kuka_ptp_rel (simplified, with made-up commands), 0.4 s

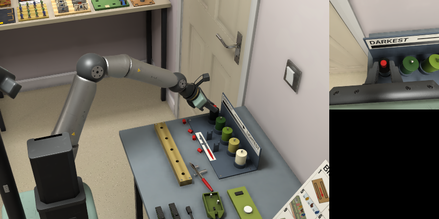R joints 50 29 -28 97 -9 14 29, 216 -653 83, -1 -71 -70, -100 0 1, 24. Torso joints 336. Base. Camera -1084 -27 1241, 74 -24 -63, -30 -95 1

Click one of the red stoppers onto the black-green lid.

PTP_REL {A1 0.21, A2 -1.24, A3 0.25, A4 -0.91, A5 0.01, A6 1.95, A7 -0.69}
